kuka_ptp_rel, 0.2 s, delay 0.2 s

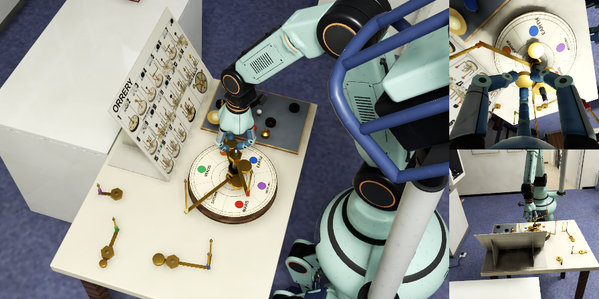R joints 12 14 127 8 32 -142, 357 -71 153, 2 4 -100, -55 84 3, 24, tips 0 -20 144, 17 10 144, -18 10 145. Torso joints 277. Base. Camera 113 698 1265, 19 -54 -82, -92 -38 4

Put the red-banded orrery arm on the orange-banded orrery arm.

PTP_REL {A1 -0.27, A2 2.54, A3 0.16, A4 0.66, A5 -2.56, A6 -1.34}
GRIP(9.0)
